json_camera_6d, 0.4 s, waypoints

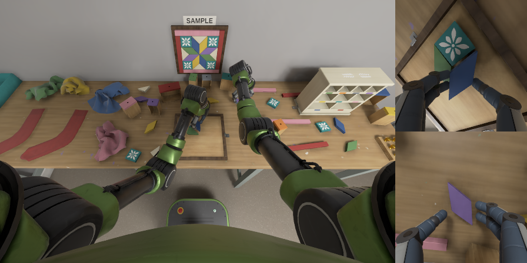R 270 -198 933, 0 50 87, -98 18 -11, 52, tips 0 -35 145, 12 34 147, -12 34 147. L 0 -43 833, -18 64 75, 69 -46 56, 37, tips 0 27 145, 12 -27 146, -12 -27 146. Base. Head 0 60. Camera 747, 0 -50 -87
{"right": {"position": [0.270, -0.198, 0.933], "rotation": [0.213, 0.846, -0.489, -0.977, 0.185, -0.106], "gripper": 0.052, "thumb": [0.000, -0.035, 0.145], "index": [0.012, 0.034, 0.147], "middle": [-0.012, 0.034, 0.147]}, "left": {"position": [0.000, -0.043, 0.833], "rotation": [-0.704, -0.614, 0.356, 0.687, -0.463, 0.561], "gripper": 0.037, "thumb": [0.000, 0.027, 0.145], "index": [0.012, -0.027, 0.146], "middle": [-0.012, -0.027, 0.146]}, "base": [0.000, 0.000, 0.000], "head": [0.000, 1.046]}

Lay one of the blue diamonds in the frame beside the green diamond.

{"right": {"position": [0.269, -0.192, 0.942], "rotation": [0.217, 0.849, -0.481, -0.976, 0.192, -0.102], "gripper": 0.052, "thumb": [0.000, -0.035, 0.145], "index": [0.012, 0.034, 0.147], "middle": [-0.012, 0.034, 0.147]}, "left": {"position": [-0.001, -0.037, 0.843], "rotation": [-0.698, -0.616, 0.364, 0.693, -0.454, 0.560], "gripper": 0.022, "thumb": [0.000, 0.019, 0.143], "index": [0.012, -0.020, 0.145], "middle": [-0.012, -0.020, 0.145]}, "base": [0.000, 0.000, 0.001], "head": [0.003, 1.046]}
